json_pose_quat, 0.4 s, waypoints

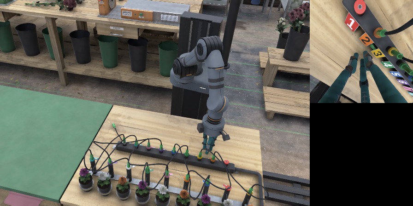R 464 221 830, 0 0 -100, 99 14 0, 20. Base. Camera 1415 286 1861, -73 -27 -63, -36 93 2
{"arm": {"position": [0.464, 0.221, 0.830], "rotation": [0.001, 0.657, 0.754, -0.002], "gripper": 0.020}, "base": [0.000, 0.000, 0.000]}

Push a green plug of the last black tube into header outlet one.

{"arm": {"position": [0.471, 0.220, 0.822], "rotation": [-0.001, 0.652, 0.758, -0.007]}, "base": [0.000, 0.000, -0.001]}
